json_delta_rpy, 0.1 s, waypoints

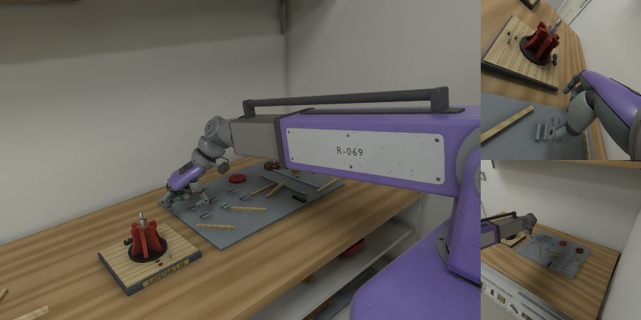R 715 97 49, 12 -3 -99, 39 92 2, 31, tips 15 13 108, 15 82 109, 6 36 86, -8 31 78, -18 32 70. Base. Camera -28 439 498, 75 -54 -37, -61 -79 -7

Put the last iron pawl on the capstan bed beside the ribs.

{"arm": {"position": {"x": -3.5, "y": -43.1, "z": 0.5}, "rotation": {"roll": -1.2, "pitch": -2.0, "yaw": -7.2}, "grip": 0.35, "thumb": {"thumb_x": -0.1, "thumb_y": -0.6, "thumb_z": 0.2}, "index": {"index_x": -0.2, "index_y": 0.5, "index_z": 0.2}, "middle": {"middle_x": 0.0, "middle_y": -0.4, "middle_z": -0.5}, "ring": {"ring_x": -0.2, "ring_y": 0.0, "ring_z": -0.7}, "little": {"little_x": 0.0, "little_y": 0.1, "little_z": 1.0}}, "base": {"forward": -0.2, "left": 0.3, "turn_left": 0.0}}
